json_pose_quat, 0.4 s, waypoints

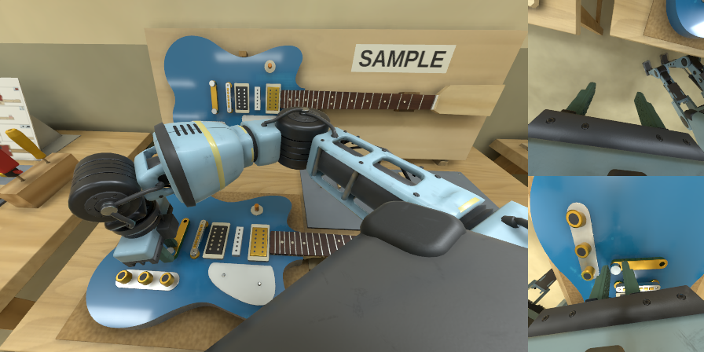R 429 49 918, 0 0 -100, 91 -42 0, 22. L 354 400 1031, 0 0 -100, -59 -81 0, 70. Base. Head -32 45. Camera 187 -43 1303, 60 -37 -71, -53 -85 0
{"right": {"position": [0.429, 0.049, 0.918], "rotation": [0.001, 0.841, 0.540, -0.002], "gripper": 0.022}, "left": {"position": [0.354, 0.400, 1.031], "rotation": [0.002, -0.950, 0.312, 0.002], "gripper": 0.070}, "base": [0.000, 0.000, 0.000], "head": [-0.557, 0.785]}

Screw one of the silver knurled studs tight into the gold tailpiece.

{"right": {"rotation": [0.001, 0.793, 0.609, -0.001], "gripper": 0.000}, "left": {"position": [0.355, 0.400, 1.031], "gripper": 0.069}, "head": [-0.555, 0.785]}
